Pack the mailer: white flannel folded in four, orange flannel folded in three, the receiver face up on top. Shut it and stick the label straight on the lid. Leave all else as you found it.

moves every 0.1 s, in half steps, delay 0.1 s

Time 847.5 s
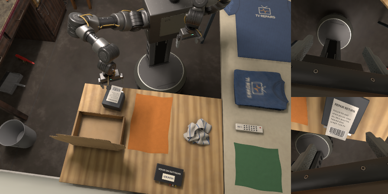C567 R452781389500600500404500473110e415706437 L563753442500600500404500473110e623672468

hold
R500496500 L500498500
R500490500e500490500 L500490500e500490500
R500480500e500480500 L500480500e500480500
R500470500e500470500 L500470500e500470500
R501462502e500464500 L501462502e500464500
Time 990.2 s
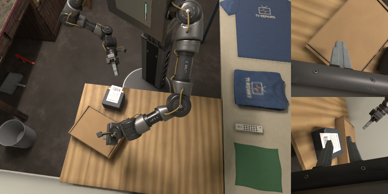C567 R457786407523533408490407464030e386741485 L443786309447585499499501600000e536712329

hold
hold
hold
hold
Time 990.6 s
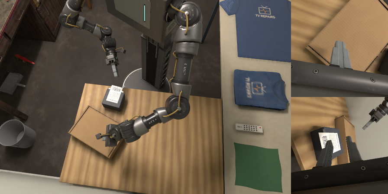C567 R457786406523533408490407464030e386741485 L442787308447585499499500600000e535712329

hold
R498516494e507506510 L501510498
R500532494e515512516 L504516501
R502556491 L507526504500502500500
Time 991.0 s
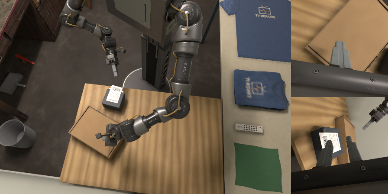C567 R456788405522533408490407464030e387743487 L442788308447585500500500600000e535713329

R502570485 L509534504
R497568474 L509534502
R492554465 L504524501502500499500
R490534463 L502512499
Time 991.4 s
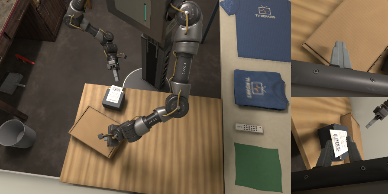C567 R456801401522533408490407464030e393746484 L444794309447585500500500600000e535715331

R491518467502500499470
R491506476
R495502483
hold
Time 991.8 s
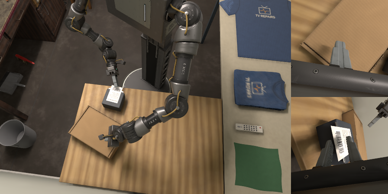C567 R454805395523533408489407464019e393746481 L444795309447585501500500600000e535715331

R499498496
hold
R501502502
hold
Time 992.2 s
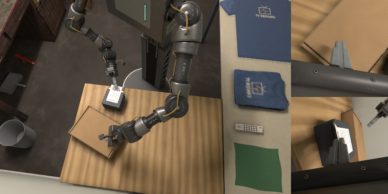C567 R454804394522533408490407464000e393746481 L444795309447585501500500600000e535715331

R501500502
hold
hold
R501494504
R502488506
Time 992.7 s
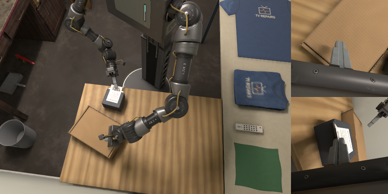C567 R454804394522533408490407464000e393746481 L444795309447585501500500600000e535715331

R503472512e488492501
R504456515e481488506
R506436519e474484512
R505424517e473484514
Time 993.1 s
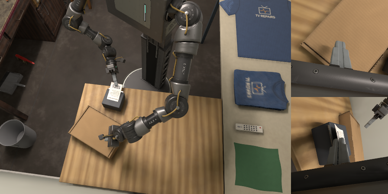C567 R455795397522534409489408463000e389744482 L444795309447585501500500600000e535715331

R499422504498502501500e476484505
R493434481498504501500
R483454449500506500500
R476474422500508500500
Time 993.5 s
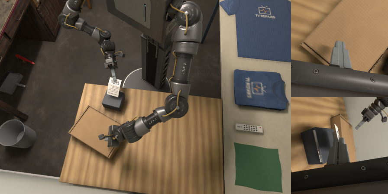C567 R454782394520534408489407464000e385741480 L444795309447585500500500600000e535716331

R468488403500510500500
R466494395499510498500e501484431
R463494394500510500500e502480427
R464494396500510500500e505480430
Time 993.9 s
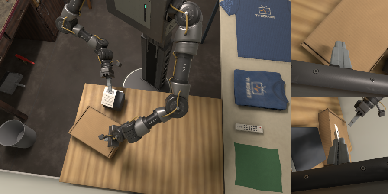C567 R447780373514533407486407465000e385738467 L444795308447585501500500600000e535715331

R464494396500512500500e510484435
R464494396500510500500e513484436
R464494396500510500500e515482435
R464496396500510500500
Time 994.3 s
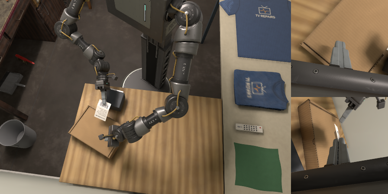C567 R440779352507533406484407467000e388734454 L444795309447585501500500600000e535715331

R465498398502510499500
R469504405502510501500
R474514424501508502500
R483526447500506500500
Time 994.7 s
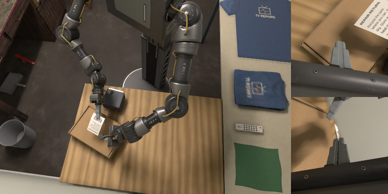C567 R433780332501533406482407467000e394732443 L444795308447585501500500600000e535715331

R490530472
R495528489
R498518499
hold
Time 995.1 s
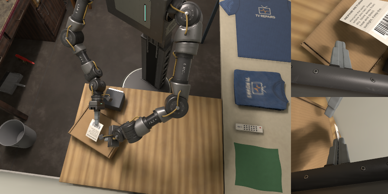C567 R431786328499533406481407468000e399734440 L444795309447585501500500600000e535715331

hold
hold
R500506500
R500516500502500499500
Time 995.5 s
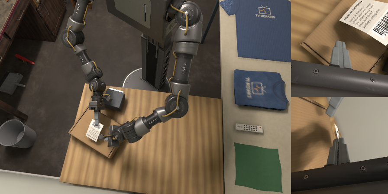C567 R431786328499533406481407468000e400734440 L444795309447585501500500600000e535715331

R501528502504500499500 L496500501
R503536503505500496500e515504494 L487502499
R504540507510500493500 L460510499
R505538511518500491500 L434520500
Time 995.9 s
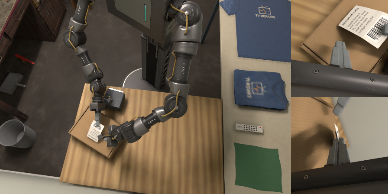C567 R432793329500537407479409464000e402735439 L441796308447585501500500600000e531716332

R506534513523500487500 L412530513
R503528512523500487500 L409534522
R502518508519500488500 L426530525
R501512504514500492500 L450522521
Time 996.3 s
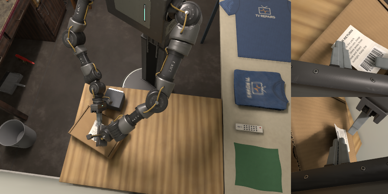C567 R433799331504550414471418451000e401734439 L424802312447585501501499600000e509716340

R502506501 L479512512
hold
L502500499
R500500500
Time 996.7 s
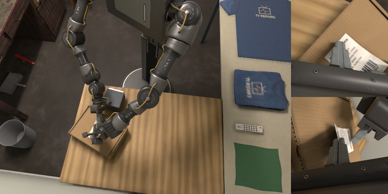C567 R433800331505553415470420448000e400734439 L421804313447585501500500600000e504716342

L498500501
hold
hold
L500504500
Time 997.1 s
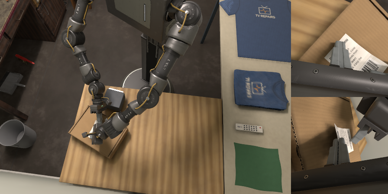C567 R433800331505553415470420448000e400734439 L421804313447585501500500600000e504716343

L500506500
L500510500
R500500500500500500512 L500512500
R500498500 L500510500
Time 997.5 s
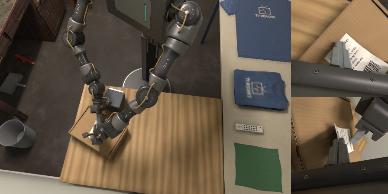C567 R433800331505553415470420448000e400734439 L421806313447585501500500600000e502716344

R502496501
R503494503 L501504502
R504494507
R507490517502500499500
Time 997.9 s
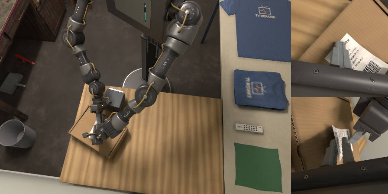C567 R434799332505553415470420448012e400733439 L421806313447585500500500600000e502716344

R506490527504500499500
R483496534510500493500
R456504534518500489500
R428508533523500485500
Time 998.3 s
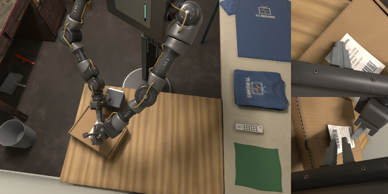C567 R431798338507558419466425443012e393732444 L421806313447585500500500600000e502716344

R420512531527500484500e445462512
R432516524523500487500
R456520513516500491500
R481526506
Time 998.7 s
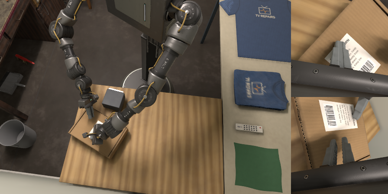C567 R418801343512569429460438433012e385727446 L421806313447585500500500600000e502716344

R494526502
R501522502
R500514500
hold
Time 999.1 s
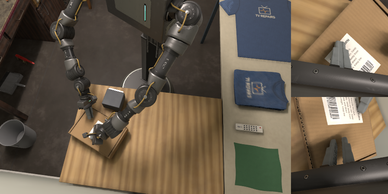C567 R417805344513569429460438432012e387728445 L421806313447585500500500600000e502716345

hold
hold
L505506509
L511506518
L518506528
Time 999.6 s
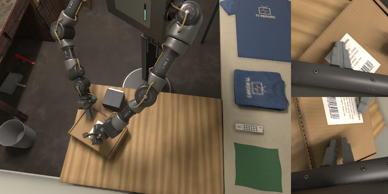C567 R417805344513569429460438432012e387728445 L421806314447585500500500600000e505718343

L523506537
L524506541
L525506543
L523506543
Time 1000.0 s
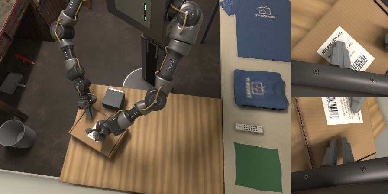C567 R417805344513570429460439432012e387728445 L425806320446584499500501600000e516722341

L523506543
L522504541
L524506539
L524504539
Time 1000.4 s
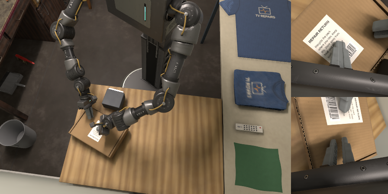C567 R417805344513570429460438432012e387728445 L430806329447585500500500600000e525726341

L523506537
L518506532
L513506525
L508504514
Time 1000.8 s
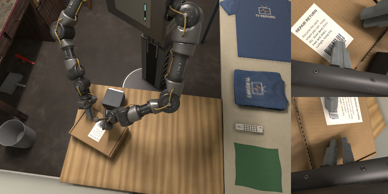C567 R417805344513570429460438432012e387728445 L434806335447585500500500600000e530728342

L504504505
hold
hold
R498490499 L500492500
R498474499 L501476498
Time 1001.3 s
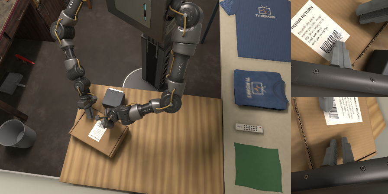C567 R417805344513570429460438432012e386728446 L435806337447585500500500600000e531728342

R490450503 L507450490
R484434509500500500538 L521432486500500500540
R470422517 L539420476500500500540
R461420524 L554420470500500500540
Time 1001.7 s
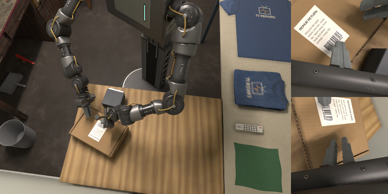C567 R414794345513570429460438432012e379722449 L437796335447585500500500600004e537724337

R456430527e446454530 L560428464500500500539
R457438525 L557438465
R468456518 L544456473
R479470512 L530470481
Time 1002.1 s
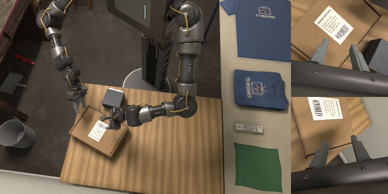C567 R406781350512570429460438432050e369714455 L449782328447585500500500600050e548717331

R489486505
L503496497
R500500500
hold
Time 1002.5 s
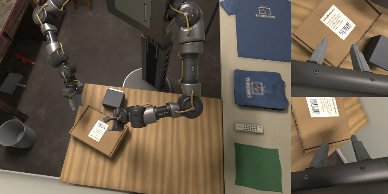C567 R404778351513570429460438432050e368713456 L451779326447585500500500600050e550716330

hold
hold
hold
hold
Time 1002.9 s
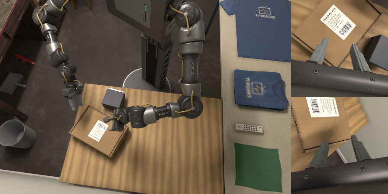C567 R404778351513570429460438432050e368713456 L452779326447585500500500600050e550716330

hold
hold
hold
hold
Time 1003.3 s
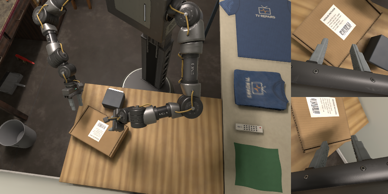C567 R404778351513570429460438432050e368713456 L451780326447585500500500600050e550716330

done
